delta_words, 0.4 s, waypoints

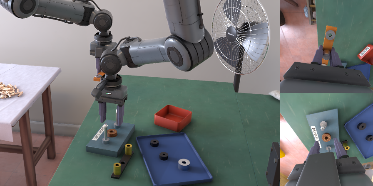R -79 620 1115, 0 100 0, 96 0 -29, 50. L -127 556 1379, 0 100 0, 96 0 -29, 25. Base. Camera 702, 1 42 91, 100 -3 0

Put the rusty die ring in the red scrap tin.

R right 1 down 44 tipaway 0 L up 1 tipaway 0 close 10 B500500500
